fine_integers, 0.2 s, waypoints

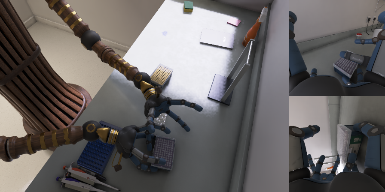R 971 -174 76, 96 22 -18, -28 66 -70, 148, tips 0 -82 179, 83 -6 179, -8 85 178, -83 0 179. L 999 -106 134, 78 -62 -1, -43 -56 71, 195, tips 0 137 159, 137 0 162, 0 -137 162, -137 0 162. Camera 1002 -414 823, -22 50 -84, 91 42 1
97076,-17384,7552,-8567,15513,-4100,14816,0,-8245,17896,8324,-557,17864,-780,8531,17818,-8279,3,17904,99898,-10576,13394,17422,1015,12859,19540,0,13698,15889,13715,-1,16207,0,-13717,16206,-13723,3,16203

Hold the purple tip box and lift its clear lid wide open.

96978,-17604,6876,-8680,15505,-4006,13314,0,-8258,17895,5443,3039,17264,3122,5182,17218,-8316,3,17902,100048,-10729,12640,17410,1075,12975,19540,0,13692,15893,13822,0,16116,0,-13823,16116,-13760,22,16182
